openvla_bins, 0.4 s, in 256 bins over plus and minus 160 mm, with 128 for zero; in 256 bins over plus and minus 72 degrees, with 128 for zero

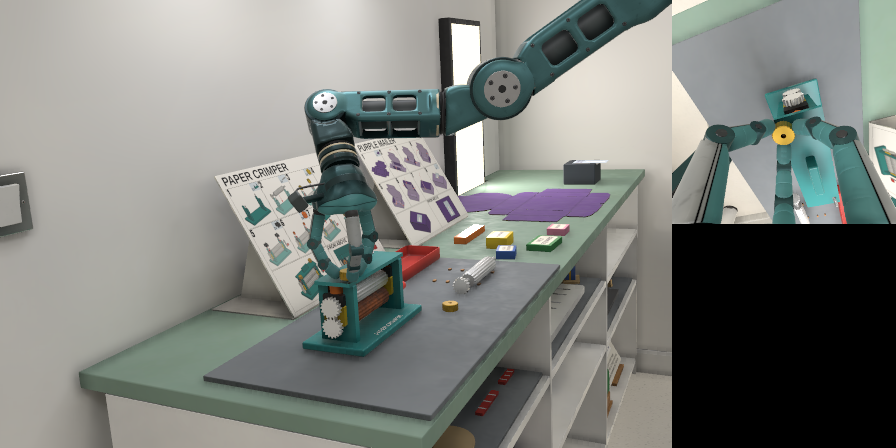R 19 70 1088, 7 98 19, -24 -17 96, 23, tips 0 -21 151, 17 10 152, -16 10 151. Base. Camera 1277, -7 -98 -19

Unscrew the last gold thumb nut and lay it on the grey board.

128 128 128 134 195 141 42 128 127 128 130 129 128 127 128 128 128 128 128
